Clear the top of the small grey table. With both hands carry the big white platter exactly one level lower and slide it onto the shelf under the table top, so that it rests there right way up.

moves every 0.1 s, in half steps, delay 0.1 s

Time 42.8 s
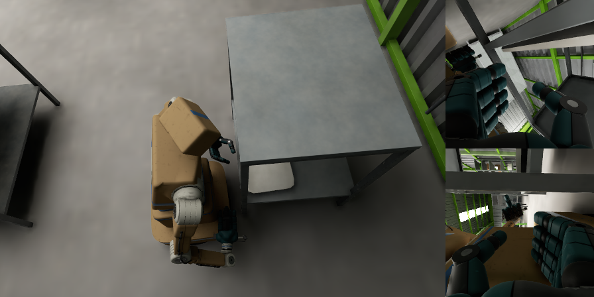C564 R479914342501500600500600500052t500460680i543538684m514538684r486538684l457538684e425852283 L484899429564491424569463562051t500540680i543463684m514463684r486463684l457463684e390843459

Li500500499
Li500500499
Li500500499
R501498502 Li500501500
Li500501500
Li500501500
Li500500499
Li500500499
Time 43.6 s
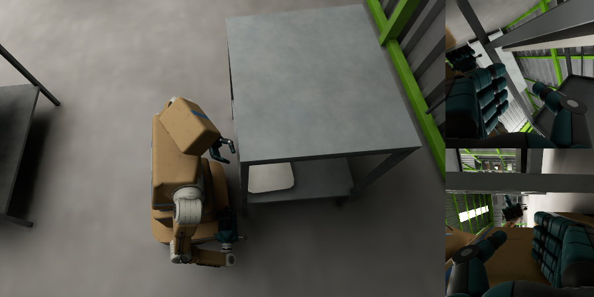C564 R479914343501500600500600500052t500460680i543538684m514538684r486538684l457538684e425852284 L484899429564491424569463562051t500540680i543463684m514463684r486463684l457463684e390843459

Li500500499
Li500500499
Li500501500
Li500501500
Li500501500
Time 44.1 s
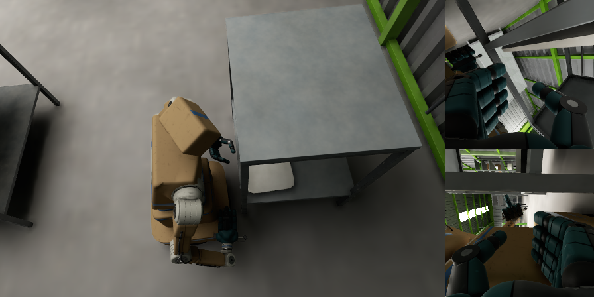C564 R479914342501500600500600500052t500460680i543538684m514538684r486538684l457538684e425852284 L484899429564491424569462562051t500540680i543463684m514463684r486463684l457463684e390843459

Li500500499
Li500500499
Li500500499
Li500500499
Li500501500
Li500501500
Li500501500
Li500500499
Li500500499
Li500500499
Li500500499
Li500501500
Li500501500
Li500501500
Li500500499
Li500500499
Li500500499
Li500500499
Li500501500
Li500501500
Li500501500
Li500500499
Li500500499
Li500500499
Li500500499
Li500501500
Li500501500
Li500501500
Li500500499
Li500500499
Li500500499
Li500500499
Li500501500
Li500501500
Li500501500
Li500500499
Li500500499
Li500500499
Li500500499
Li500501500
Li500501500
Li500501500
Li500500499
Li500500499
Li500500499
Li500500499
Li500501500
Li500501500
Li500501500
Li500500499
Li500500499
Li500500499
Li500500499
Li500501500
Li500501500
Li500501500
Li500500499
Li500500499
Li500500499
Li500500499
Li500501500
Li500501500
Li500501500
Li500500499
Li500500499
Li500500499
Li500500499
Li500501500
Li500501500
Li500501500
Li500500499
Li500500499
Li500500499
Li500500499
Li500501500
Li500501500
Li500501500
Li500500499
Li500500499
Li500500499
Li500500499
Li500501500
Li500501500
Li500501500
Li500500499
Li500500499
Li500500499
Li500500499
Li500501500
Li500501500
Li500501500
Li500500499
Li500500499
Li500500499
Li500500499
Li500501500
Li500501500
Li500501500
Li500500499
Li500500499
Li500500499
Li500500499
Li500501500
Li500501500
Li500501500
Li500500499
Li500500499
Li500500499
Li500500499
Li500501500
Li500501500
Li500501500
Li500500499
Li500500499
Li500500499
Li500500499
Li500501500
Li500501500
Li500501500
Li500500499
Li500500499
Li500500499
Li500500499
Li500501500
Li500501500
Li500501500
Li500500499
Li500500499
Li500500499
Li500500499
Li500501500
Li500501500
Li500501500
Li500500499
Li500500499
Li500500499
Li500500499
Li500501500
Li500501500
Li500501500
Li500500499
Li500500499
Li500500499
Li500500499
done
